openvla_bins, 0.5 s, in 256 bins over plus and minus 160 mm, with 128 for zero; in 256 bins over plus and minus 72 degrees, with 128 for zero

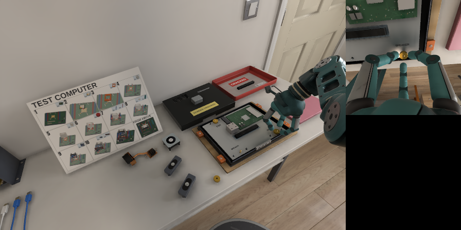R 397 46 625, 13 73 67, 98 1 -21, 26, tips 0 -21 153, 18 11 152, -19 11 153. Base. Camera 559, -13 -73 -67

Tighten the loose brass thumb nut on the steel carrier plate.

129 135 134 128 125 126 44 128 128 128 128 128 128 128 128 128 128 128 128
